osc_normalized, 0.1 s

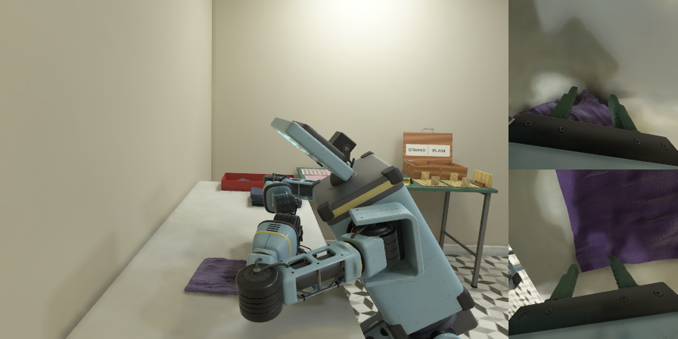R 293 -102 29, -13 6 -99, 99 0 -13, 58. L 299 100 30, -5 -10 -99, 70 71 -10, 58. Base. Camera 315 1151 597, 9 -98 -19, -100 -10 3

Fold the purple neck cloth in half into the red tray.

[0.005, -0.005, 0.064, -0.002, 0.004, -0.001, -0.05, 0.008, 0.004, 0.062, -0.006, -0.001, -0.026, -0.05, 0.000, 0.000, 0.000]
